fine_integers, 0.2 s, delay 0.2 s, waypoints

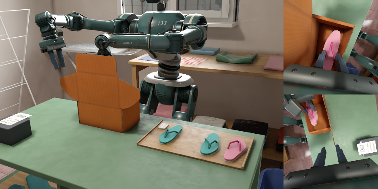R 598 -202 263, -3 28 -96, 100 9 0, 32. L 513 -13 163, 1 -1 -100, -100 -8 -1, 32. Base. Camera 1489 821 565, -79 -52 -33, -54 84 -3
59844,-20177,26254,-19752,-21506,-2758,3160,51297,-1296,16251,23129,-21260,145,3219,0,0,0

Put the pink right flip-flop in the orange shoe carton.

59846,-20178,26246,-19738,-21490,-2905,3160,53280,-1283,7405,24095,-22031,2081,2830,-51,-12,3
